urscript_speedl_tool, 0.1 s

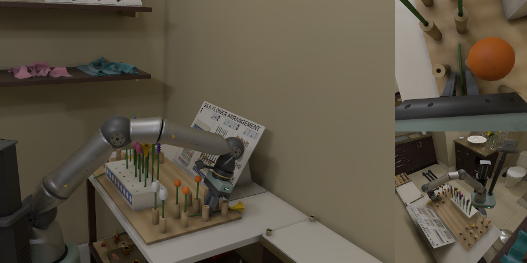R 61 643 1143, -31 94 -12, -35 0 94, 18. Camera 670, 1 31 95, 100 -4 0

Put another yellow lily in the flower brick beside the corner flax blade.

speedl(in_tool([0.000, 0.000, 0.000, 0.00, 0.00, 0.00]), a=5)
rq_move(254)
